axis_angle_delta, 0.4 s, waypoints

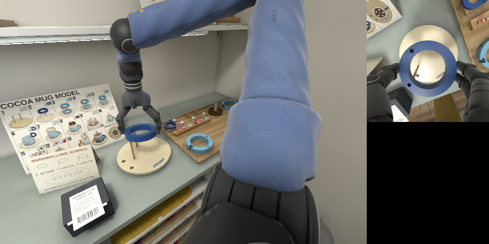R 533 -466 150, 1 0 -100, -80 -60 -1, 123, tips 0 -74 178, 15 72 179, -15 72 179. Base. Head -60 32. Camera 99 -85 527, 43 -73 -53, -86 -51 0

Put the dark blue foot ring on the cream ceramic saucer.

position: -0.1 0.2 0.1; rotation: -0.81 -0.58 0.00 4.8; gripper: 10.9; thumb: 0.0 3.2 0.1; index: 0.0 -2.7 0.1; middle: 0.0 -2.7 0.1
